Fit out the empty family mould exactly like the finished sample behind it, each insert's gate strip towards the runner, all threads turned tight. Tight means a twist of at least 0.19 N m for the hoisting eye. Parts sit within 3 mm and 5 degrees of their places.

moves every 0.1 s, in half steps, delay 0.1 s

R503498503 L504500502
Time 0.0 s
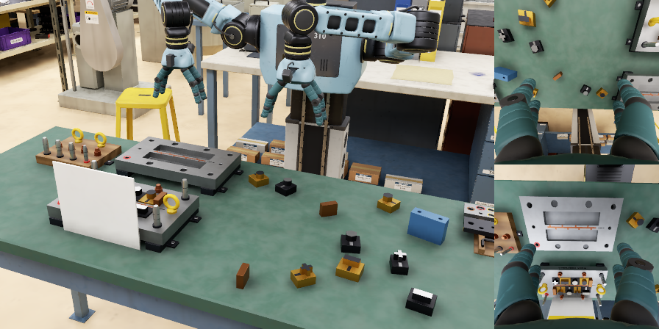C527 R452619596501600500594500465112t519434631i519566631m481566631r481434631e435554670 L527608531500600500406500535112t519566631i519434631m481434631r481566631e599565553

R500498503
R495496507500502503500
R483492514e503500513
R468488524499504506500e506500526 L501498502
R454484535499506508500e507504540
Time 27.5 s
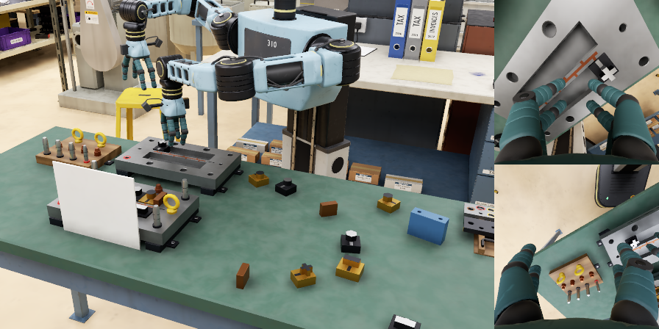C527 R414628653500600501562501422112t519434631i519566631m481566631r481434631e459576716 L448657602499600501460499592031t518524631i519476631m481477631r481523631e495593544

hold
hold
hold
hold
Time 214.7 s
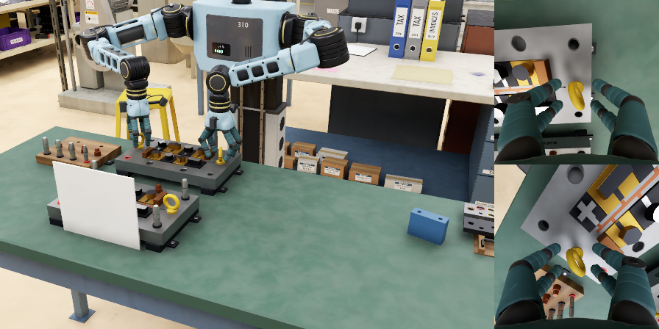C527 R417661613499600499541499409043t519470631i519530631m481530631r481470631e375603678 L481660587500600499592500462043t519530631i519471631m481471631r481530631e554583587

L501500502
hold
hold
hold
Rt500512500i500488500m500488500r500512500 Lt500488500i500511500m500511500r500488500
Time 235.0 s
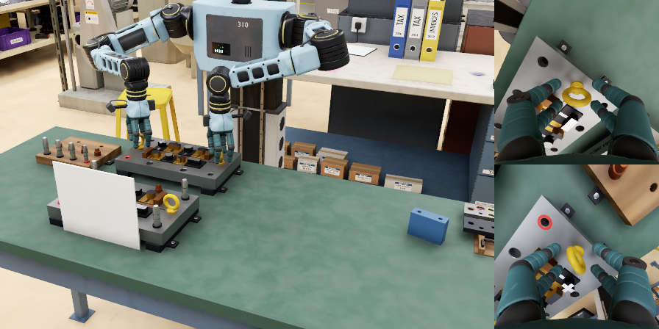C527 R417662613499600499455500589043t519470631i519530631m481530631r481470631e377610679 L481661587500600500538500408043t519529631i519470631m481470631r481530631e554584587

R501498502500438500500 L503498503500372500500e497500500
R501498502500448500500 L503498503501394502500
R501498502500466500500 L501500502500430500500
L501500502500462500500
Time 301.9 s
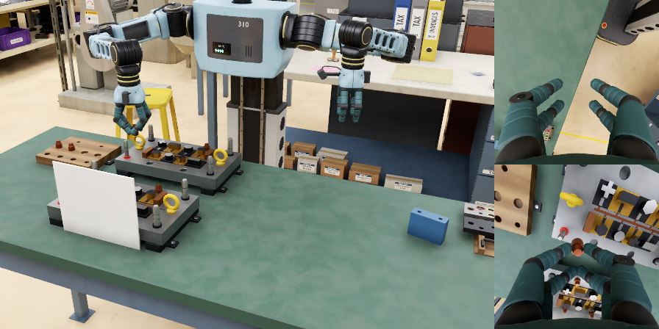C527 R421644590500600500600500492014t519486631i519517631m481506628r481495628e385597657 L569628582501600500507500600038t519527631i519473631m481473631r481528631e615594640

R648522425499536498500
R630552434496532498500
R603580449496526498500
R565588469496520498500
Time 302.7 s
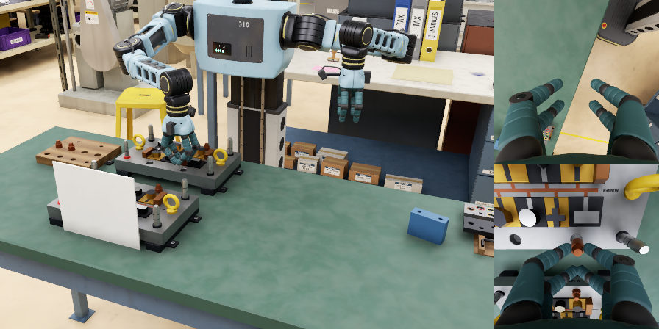C527 R453660573500600500593500463014t519487631i519517631m481506628r481495628e412603638 L569628582500600500507500600038t519527631i519473631m481473631r481528631e615594640

hold
hold
hold
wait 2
R495498504
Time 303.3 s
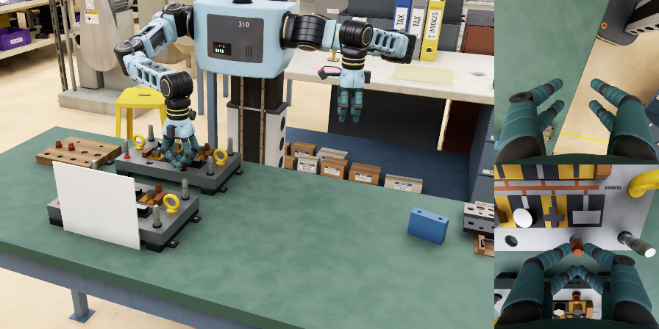C527 R453661573500600500593500463014t519487631i519517631m481506628r481495628e412604638 L569628582500600500507500600038t519527631i519473631m481473631r481528631e615594640

hold
hold
hold
hold
R498502504499502498500
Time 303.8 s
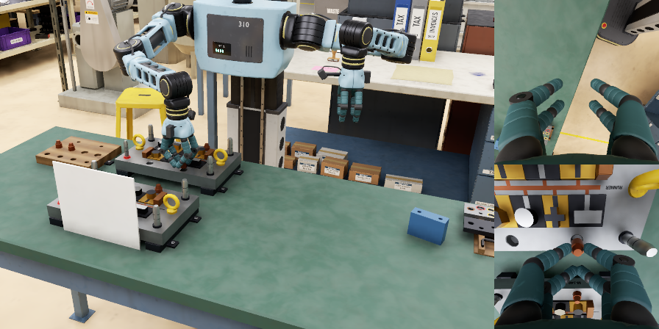C527 R453661573500600499593500463014t519487631i519517631m481506628r481495628e411604638 L569628582500600500507500600038t519527631i519473631m481473631r481528631e615594640

R499506506
R499508508499500496500
R498508507
R498508507
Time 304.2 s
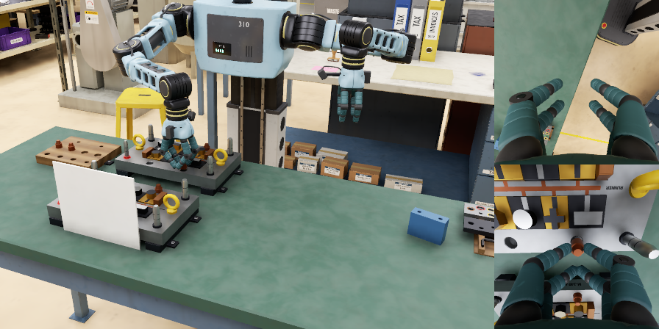C527 R453662573501600499593499463014t519487631i519517631m481506628r481495628e411605639 L569628582500600500507500600038t519527631i519473631m481473631r481528631e615594640

R498508504499500498500
R500508503
R500508503
R500508503
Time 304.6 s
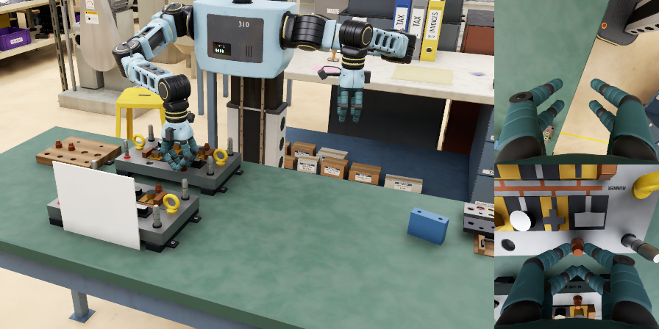C527 R453664574502600499593498463014t519487631i519517631m481506628r481495628e410605639 L569628582500600500507500600038t519527631i519473631m481473631r481528631e615594640

R500508503
R500508503
R498508504
R498508504
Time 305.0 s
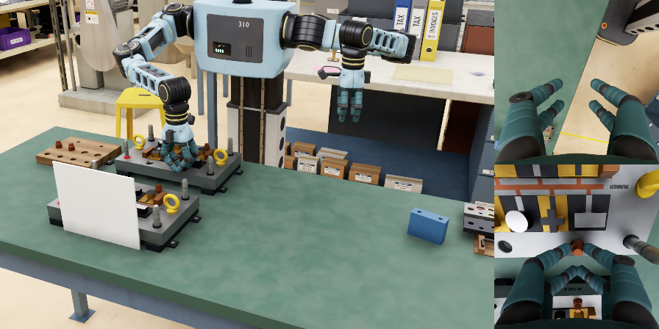C527 R453665574502600499593498463014t519486631i519517631m481506628r481495628e410606639 L569628582500600500507500600038t519527631i519473631m481473631r481528631e615594640

R498506504
hold
R500502503
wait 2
Rt500511496i500482493m500491496r500509496
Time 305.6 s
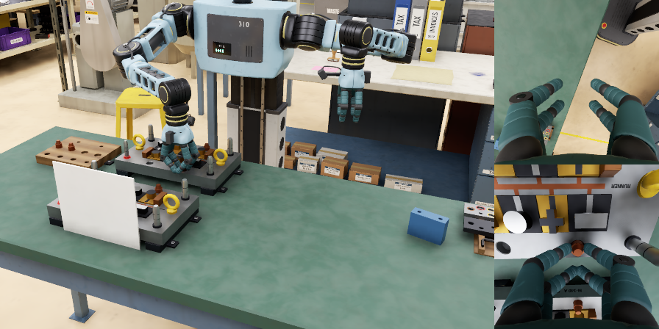C527 R453666574502600499593498463014t519487631i519517631m481506628r481495628e411606639 L569628582500600500507500600038t519527631i519473631m481473631r481528631e615594640

R500500503t500504499i500493498m500497499r500503499
R500498503t500499500i500501500m500501500r500499500
R500492503t500497500i500503500m500503500r500497500
R498476504t500495500i500504500m500505500r500495500
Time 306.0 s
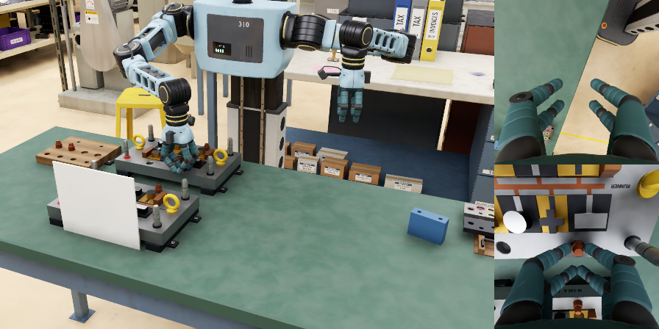C527 R453666574502600499593498463017t519486631i519519632m481508629r481494629e411606639 L569628582500600500507500600038t519527631i519473631m481473631r481528631e615594640

R494454505t500488499i500511499m500514501r500485501
R476424515500504500500t500490500i500508500m500514502r500484502
R451406525500508500500i500504500m500512502r500487502
R415414544500514500500t500499500m500507501r500492501
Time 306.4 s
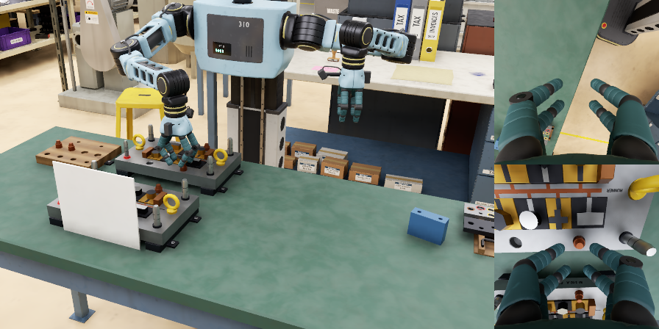C527 R451658575502600498592498462036t519475631i519527631m481520630r481481630e409604640 L569628582500600500507500600038t519527631i519473631m481473631r481528631e615594640

R383436560501516502500i500499500r500496501
R361464570503520500500
R352484575503520500500m500502500
R351494577503522500500r500499500
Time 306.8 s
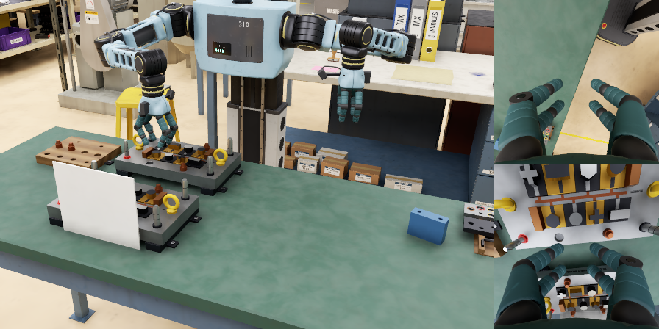C527 R433648583502600498589498454035t519475631i519526631m481525631r481475631e395600648 L569628582500600500507500600038t519527631i519473631m481473631r481528631e615594640

R349498578503524500500
R349500578504524502500
R347500579503526503500
R347500579503526503500
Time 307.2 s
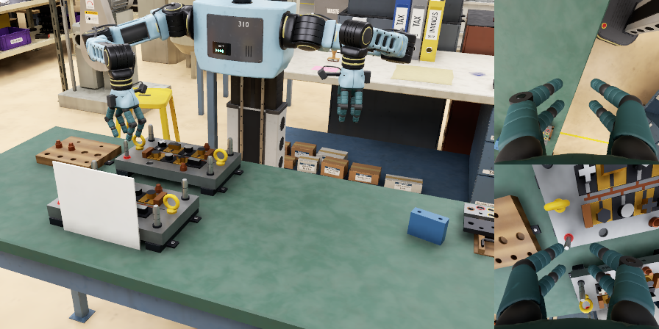C527 R410648595501600498582498443035t519475631i519526631m481526631r481475631e381600664 L569628582500600500507500600038t519527631i519473631m481473631r481528631e615594640

R347500579501526502500
R348500576503524500500
R348500576503524500500
R351506577503522500500
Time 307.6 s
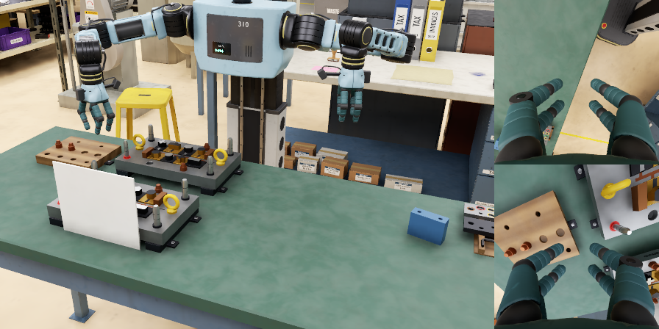C527 R386648607501600499573498432035t519475631i519526631m481526631r481475631e373598681 L569628582500600500507500600038t519527631i519473631m481473631r481528631e615594640

R355518576503520503500
R373546566501518502500
R397572554501516502500
R431580536501512502500
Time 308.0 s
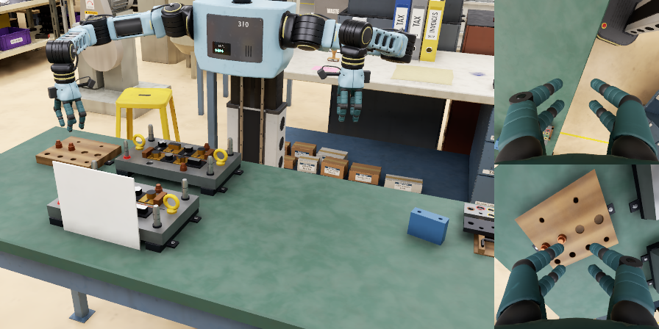C527 R363652618501600500565499424035t519475631i519526631m481526631r481475631e371596694 L569628583500600500507500600038t519527631i519473631m481473631r481528631e615594640

R461570522500508503500
R485546510
R497524505
hold
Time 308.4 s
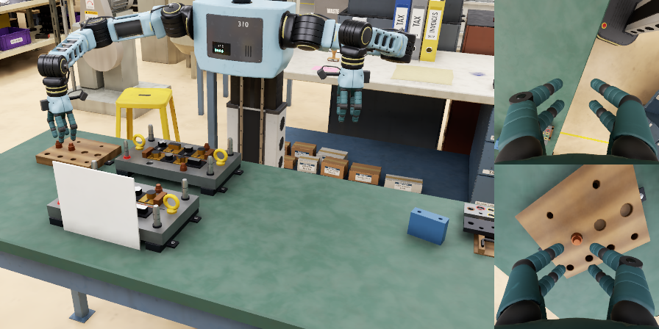C527 R357663622501600500562500421035t519475631i519526631m481526631r481475631e371598696 L569628582501600500507500600038t519527631i519473631m481473631r481528631e615594640

hold
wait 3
R503498500
R504498499
hold
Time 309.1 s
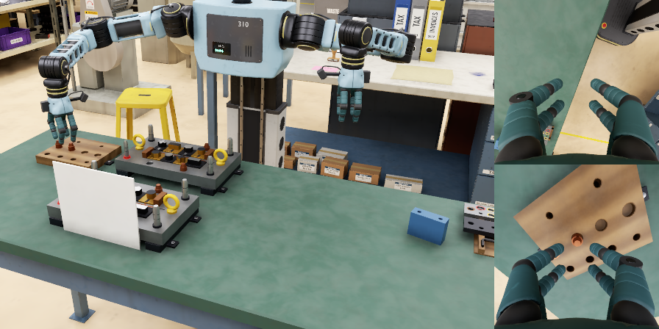C527 R357663622500600500562500421035t519475631i519526631m481526631r481475631e371598697 L569628582501600500507500600038t519527631i519473631m481473631r481528631e615594640

hold
R501500502
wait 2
R500510503
R498520501e500500490
